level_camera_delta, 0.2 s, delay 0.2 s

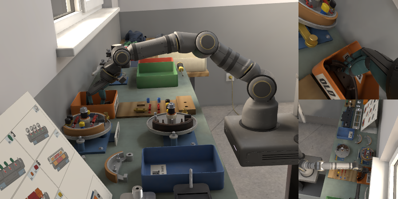R -216 437 1147, 1 100 5, -98 2 -22, 4, tips 12 30 104, 20 46 105, 5 48 105. Base. Camera 463, -2 34 94, 100 5 0

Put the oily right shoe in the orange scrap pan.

R500499500500500500505t500497500i500503500m500504500 B500500500
